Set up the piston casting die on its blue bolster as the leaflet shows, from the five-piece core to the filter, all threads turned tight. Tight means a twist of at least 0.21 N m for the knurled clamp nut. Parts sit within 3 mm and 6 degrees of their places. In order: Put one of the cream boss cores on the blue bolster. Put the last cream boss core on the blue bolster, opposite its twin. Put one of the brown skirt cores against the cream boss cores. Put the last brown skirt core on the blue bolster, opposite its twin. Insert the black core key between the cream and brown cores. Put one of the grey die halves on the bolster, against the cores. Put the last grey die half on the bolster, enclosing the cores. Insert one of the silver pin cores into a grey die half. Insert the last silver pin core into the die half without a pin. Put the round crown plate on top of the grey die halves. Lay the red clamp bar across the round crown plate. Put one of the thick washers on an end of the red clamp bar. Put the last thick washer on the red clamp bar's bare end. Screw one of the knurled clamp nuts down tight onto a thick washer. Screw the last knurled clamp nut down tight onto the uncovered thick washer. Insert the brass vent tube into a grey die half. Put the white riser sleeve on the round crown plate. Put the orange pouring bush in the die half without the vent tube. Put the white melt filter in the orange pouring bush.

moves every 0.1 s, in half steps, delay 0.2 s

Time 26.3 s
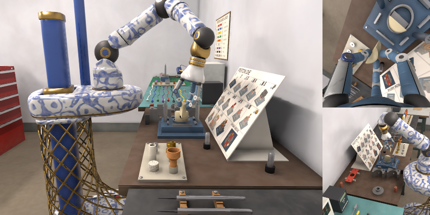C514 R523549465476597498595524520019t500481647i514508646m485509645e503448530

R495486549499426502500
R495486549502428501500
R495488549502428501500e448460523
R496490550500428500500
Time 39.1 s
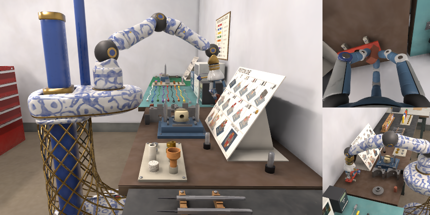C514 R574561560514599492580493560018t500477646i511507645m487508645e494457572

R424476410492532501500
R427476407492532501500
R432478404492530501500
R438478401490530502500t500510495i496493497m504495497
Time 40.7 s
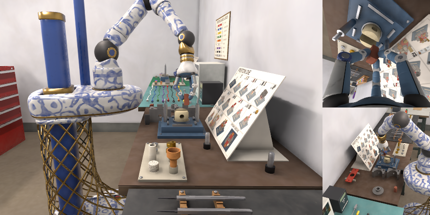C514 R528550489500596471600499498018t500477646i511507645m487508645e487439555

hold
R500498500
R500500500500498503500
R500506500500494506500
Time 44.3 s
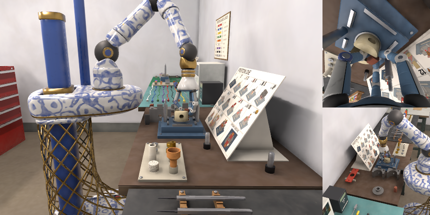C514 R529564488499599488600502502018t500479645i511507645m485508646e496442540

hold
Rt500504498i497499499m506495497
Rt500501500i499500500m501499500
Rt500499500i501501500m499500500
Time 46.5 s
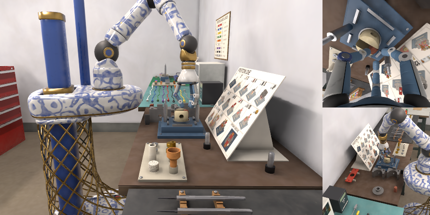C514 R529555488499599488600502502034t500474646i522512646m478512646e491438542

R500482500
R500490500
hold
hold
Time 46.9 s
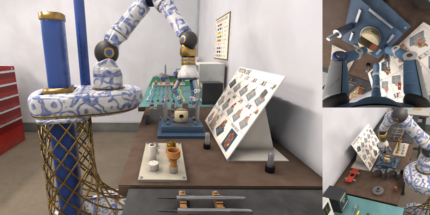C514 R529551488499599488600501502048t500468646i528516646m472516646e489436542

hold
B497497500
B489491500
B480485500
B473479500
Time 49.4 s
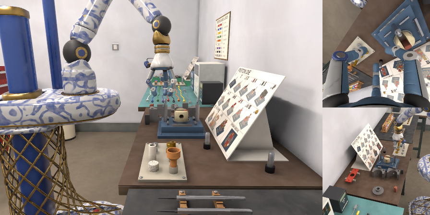C514 R501540475502599489593503537048t500468646i528516646m472516646e447426515

R485512572500436506500e473490500
R485512572500436506500e477492502
R485510572500436506500e479492500
R484510571500436506500e482494500
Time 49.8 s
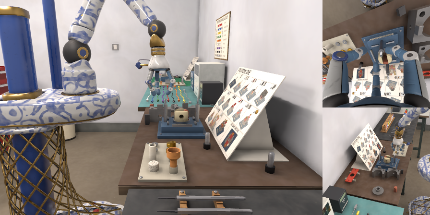C514 R498542490504599489566506575048t500468646i528516646m472516646e441423515

R486510570499436504500
R486510570499436504500
R485510572499436504500
R485510572499436504500
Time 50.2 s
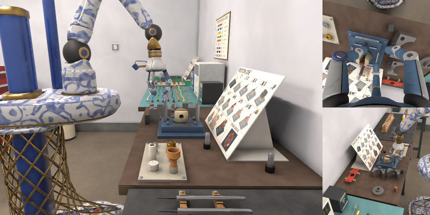C514 R495544504505599491524508597048t500468646i528516646m472516646e437422515

R485510572497436503500
R486510570497436503500
R484510571496436502500
R485510572496436502500
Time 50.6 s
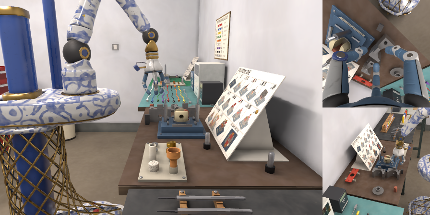C514 R492546519507599491477510597048t500468646i528516646m472516646e436422517

R485510572496436502500
R485510572496434502500e496506523
R485510572497436500500e495506524
R485510572496436499500
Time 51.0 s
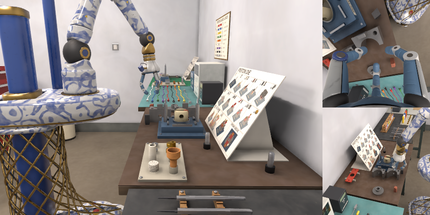C514 R489548534510599492435513575048t500468646i528516646m472516646e435423522

R485512572496436499500
R486516578498440499500
R483522581498446499500
R485540569498458499500
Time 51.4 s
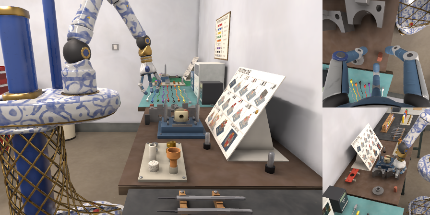C514 R486551550514599495408515537048t500468646i528516646m472516646e435425527

R490558555500470497500
R495560530501484498500
R496548510
R500526500
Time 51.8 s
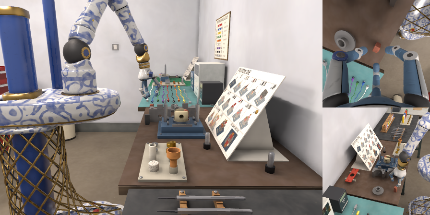C514 R484562562516599497402516514048t500468646i528516646m472516646e439432537

hold
hold
hold
hold
R500516500
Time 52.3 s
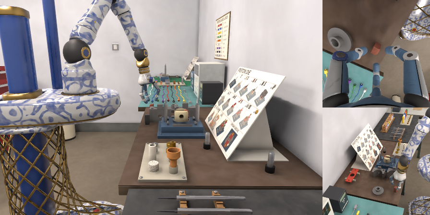C514 R484565562516599498402516515048t500468646i528516646m472516646e441433539

R500532500499500502500
R500540500
R501536498
R501522498
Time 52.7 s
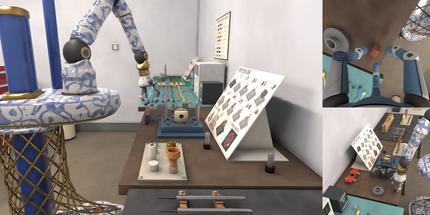C514 R484570562515599497402516515048t500468646i528516646m472516646e443437542

hold
hold
hold
Rt500504500i496498500m504498500
hold
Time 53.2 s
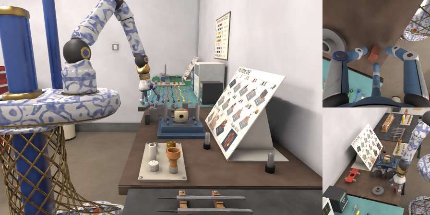C514 R484573562515599497402516515048t500468646i528516646m472516646e445439544

Rt500504500m504498500
Rt500504500i496498500m504498500
Rt500504500i496498500m504498500
Rt500504500m504498500
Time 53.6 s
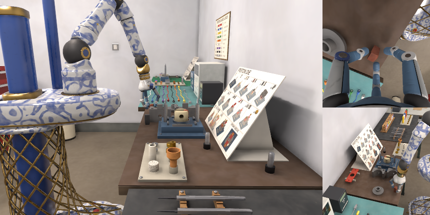C514 R484573562515599497402516515039t500473646i524514646m476514646e445439544

Rt500504500i496498500m504498500
Rt500502500i496498500m504498500
Rt500499500m504498500
Rt500498500i496498500m504497500
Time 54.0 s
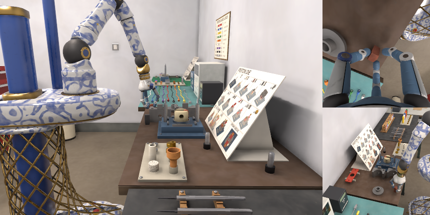C514 R484573562516599497402516515029t500477646i520511646m481511646e445439544

Ri496498500m504497500
Ri496498500m504497500
Ri496498500m504497500
Ri496498500m499500500
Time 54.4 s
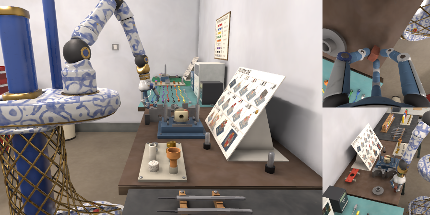C514 R484573562515599497402516515024t500475646i515509646m485509647e445439544

R500500500i496498500
Ri500499500m502499499
Rt500504499i496497498m507496498
Rt500505498i495496496m509495496
Rt500506498i493496496
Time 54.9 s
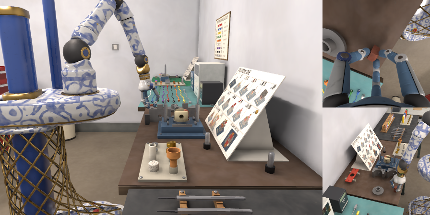C514 R484573562515599497402516515022t500474646i513508647m485509647e445439544

Rt500506498m506495497
Rm504495498
Ri497496498m503495498
hold
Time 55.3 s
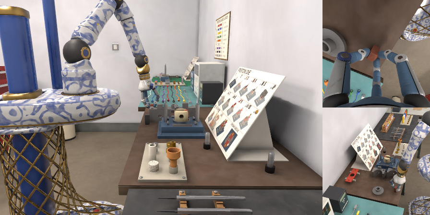C514 R484573562515599497402516515017t500475646i510507645m489508646e445439544

R500488500
R500472500
R500444497e471466472
R502414494t500507497i498495498m503494497e458452453
R509400481497498500500t500508497i497494498m504493497e460448436
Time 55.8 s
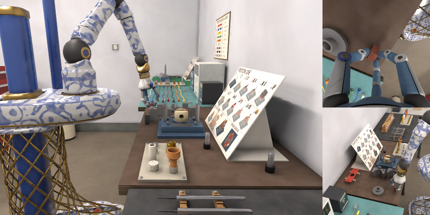C514 R484569562516599497402516515018t500475646i510507645m489508646e442435541

R517400459494498500500t500509496i496493497m505493496
R527416436492496501500i495493497m506492496
R536440412492496501500t500510496
R542466396490496502500t500509497m505492496
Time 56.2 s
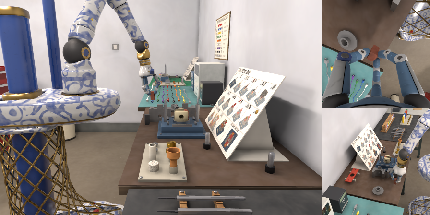C514 R486549556516599496402516513017t500475646i510506645m489507646e435425526

R545486388490496502500
R547496385492496501500
R549498383490496499500
R547498385490496499500e520502480
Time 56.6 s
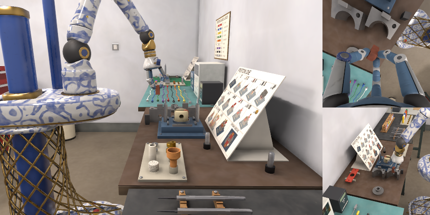C514 R495544534515598491402516508017t500475646i510506645m489506646e437422516

R546500386490496499500i497493497e523504483
R546500386493496499500e528506480
R547500385493496499500e534508474
R542502396493496499500t500510496m504493496e534508464
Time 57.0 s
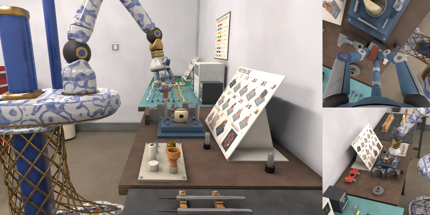C514 R505544510515598486401516505017t500475646i510506645m489506646e442423511

R534504415e533508459
R523512440e529508467
R512526468e530512478
R504526490i498494497m503492497e522512490
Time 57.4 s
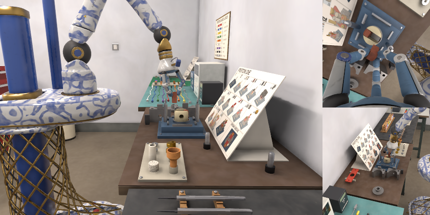C514 R513544491516597484401516502017t500475646i510506645m489506645e449425504

R501514498e511506496
R500502500
hold
hold
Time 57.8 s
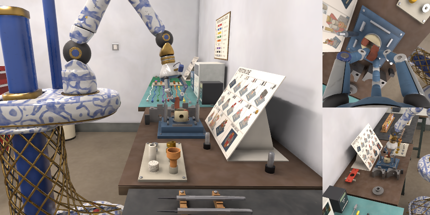C514 R514549488516597483401517502017t500475646i510506645m489506646e452426502

R500500500499500502500
R498502499497500503500
R497504500497500503500e507504495
R499506502e507504492
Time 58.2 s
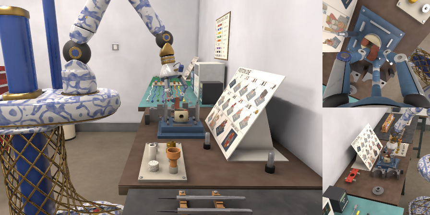C514 R514549488515597482401516502017t500475646i510506645m489506646e453426502

R499508502e507504492
R500506503
R499504504
R500504503
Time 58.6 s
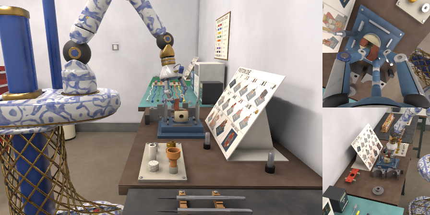C514 R514551488514597482401515502017t500475646i510506645m489506646e454427501

R498506499506500500500e504502480
R500506494513500501500e503500460
R499506489518500500500
R499506489518500500500
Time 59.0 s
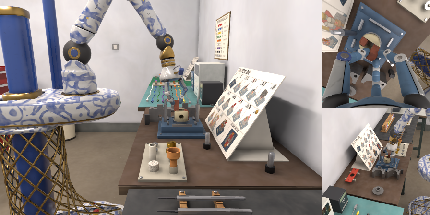C514 R514552488514598486401515502017t500475646i510506645m489506646e455427498

R501508490517500499500
R501508493514500499500
R500510494508500499500
R500510497e505506476
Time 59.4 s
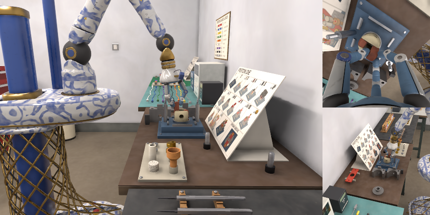C514 R514554487515599497401515504017t500474646i510506645m489506646e455428489

R500510500
R500510500501500498500
R499512502
R499512502e509506489
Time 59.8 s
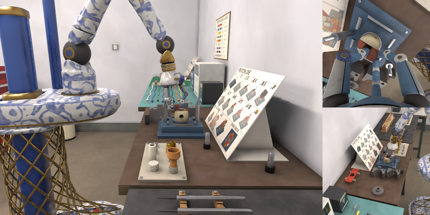C514 R514556486515599499401515504017t500474646i510506645m489506646e457429485

R500510500e508506488
R498510499e508506491
R500510500e508506494
R500510500e508508494
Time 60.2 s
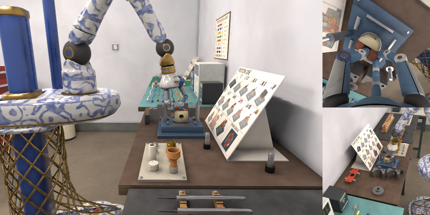C514 R514559486515599499401515504017t500474646i510506645m489506646e459430484

R500510500e507508492
R500510500
R500508500
hold
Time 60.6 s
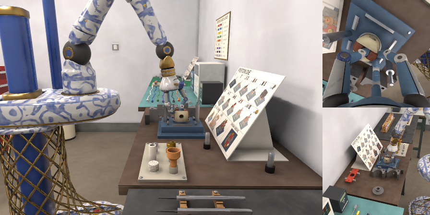C514 R514561486515599499401515504017t500474646i510506645m489506646e460432482

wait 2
R500500500t500506498i499497499m502496498
Rt500501500i500499500m500499500
Rt500499500i501500500m499500500
Rt500499500i502501500m498501500
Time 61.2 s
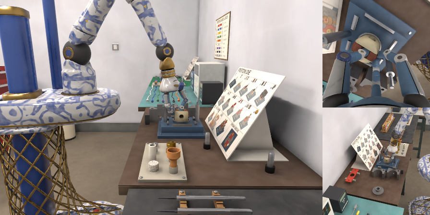C514 R514562486515599499401515504017t500474646i510506645m489506646e461432482

Rt500498500i502501500m498501500
Rt500498500i503501500m497501500
Rt500493500i510506501m490505501
Rt500495500i512507501m489507501
hold
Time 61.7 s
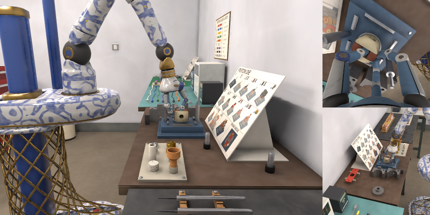C514 R514562487515599499401515504027t500470647i514508645m485508646e461432482

Ri506503501m495503500
hold
Rm499501500
R500494500
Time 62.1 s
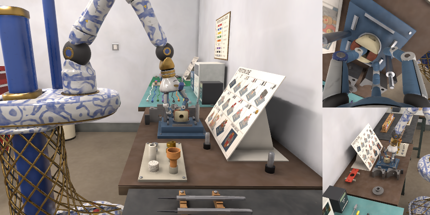C514 R514562487515599499401515504043t500467647i524514647m476514647e461432482

R500482500e486494485
R499472502e479490479
R500468500t500500499m499500500e476490482
R500474500t500501500e481492486
Rt500503500e491498492
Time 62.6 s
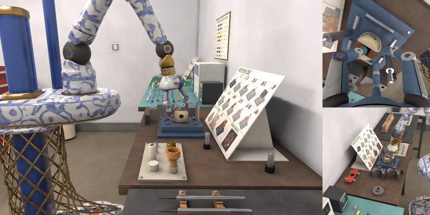C514 R514558487516599499401516504044t500467647i525514647m476515647e457430479

R500496500502500501500t500504500
hold
hold
R500482500i499500500m501500500
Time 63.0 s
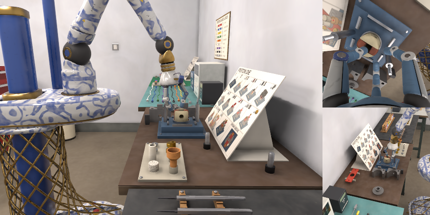C514 R514555487515599499401515504042t500470647i525514647m475514647e456430478

R499462502500504500500t500503499i495497498m505497498
R496442507500516503500t500502500i498499500m502499500
R494432513500530503500i498499499m502499499
R488442526500542506500t500504499i495497498m505497498
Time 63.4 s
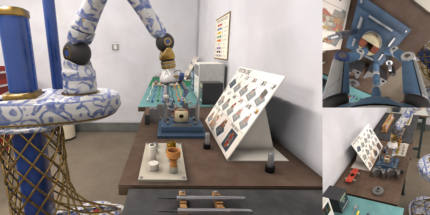C514 R514550487515599498401515506037t500472646i522513646m477513646e451427479

R481462540502550507500t500501500i499500500m501500500
R478494550502556507500t500503499i496498499m504498499
R473520556505558507500t500499501i504502502m497502502
R465534552505560507500
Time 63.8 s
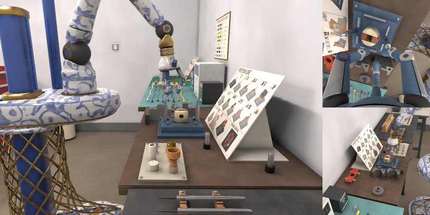C514 R510540493510599495408512538032t500475646i520511645m480512645e446423487

R459538547505560507500
R452540537506560505500
R445542529506560505500
R440540520507560504500
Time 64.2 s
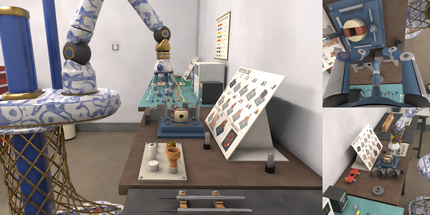C514 R502547503504600495432506573036t500474647i523513647m478513647e449424492

R439538513506558502500
R438540510506550502500
R442542508504538501500
R461542506502522501500
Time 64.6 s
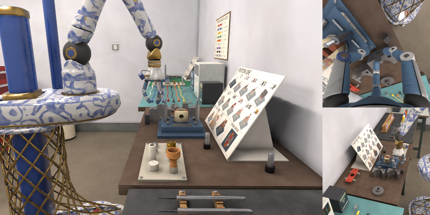C514 R490556507500600498469502595037t500474647i523513647m477513647e450425495

R482538503502508501500
R494524500
hold
R500500500
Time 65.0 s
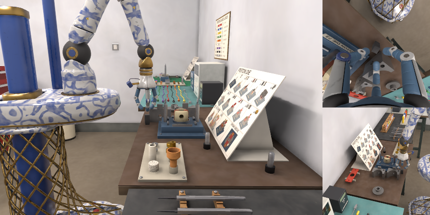C514 R483564509499600500483500598037t500474647i523513647m477513647e455427497

hold
R502502501
R500512500
R500522500498500499500
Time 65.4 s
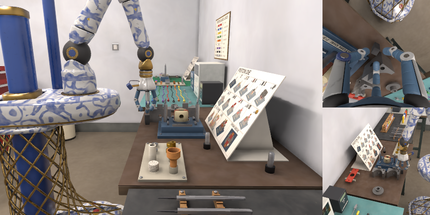C514 R483564509499600500482500598037t500474647i523513647m477513647e455427497

R500528500
R499526502
R499520502
Rm498505501
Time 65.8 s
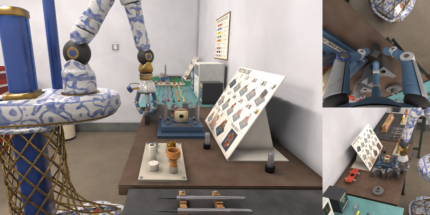C514 R483569508500600500483500598035t500474647i523513647m478509646e459430499

Rm497507501
Rm496508502
Rt500503500i497499500m501504502
Rt500505500i495498500m503502501
Rt500505500i495497500m504501501
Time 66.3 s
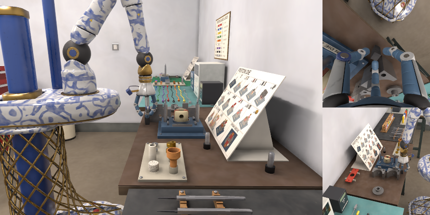C514 R483570508501600501483500599034t500474647i523513647m479508646e460430499

Rt500505500i495497500m505501500
Rt500505500i495497500m505501500
Rt500505500i498499500m501503500
Rt500505500i500500499
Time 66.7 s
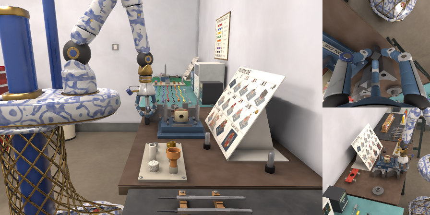C514 R483570509500600500483500599023t500480647i518510647m483507646e460431500

Rt500501499i496498498m504501499
Rt500504498i491495496m509498497
Rt500507496i487492494m512496495
Rt500508496i487492494m513496494
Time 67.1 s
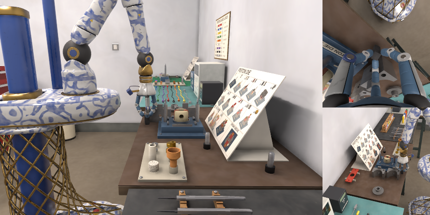C514 R483570509500600500483500599021t500483647i518510647m483507646e460431500

Ri487493494
hold
R500500500i487494494
hold
R500496500
R502480501
